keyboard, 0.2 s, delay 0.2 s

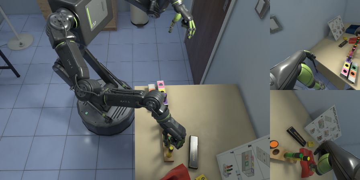R 130 817 304, -13 89 -43, 96 0 -29, 19, tips 15 23 124, 15 70 125, 6 43 74, -10 40 66, -21 39 59. L 212 691 849, -20 90 -38, -88 0 47, 88, tips 15 5 124, 24 -98 125, 6 -98 125, -9 -40 66, -21 -39 60. Base. Camera 967, -2 81 58, 100 3 0

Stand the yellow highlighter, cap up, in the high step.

R> f19 x4 index -1 0 0 middle 0 0 1
